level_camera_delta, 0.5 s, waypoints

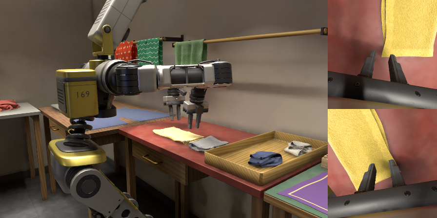R 136 309 1219, -9 98 17, 92 2 39, 29. L 57 309 1390, 5 99 -16, -92 -2 -39, 28. Base. Camera 1130, 0 18 98, 100 2 0

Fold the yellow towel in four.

R399481529508566493504 L500481511504566493504 B500500500
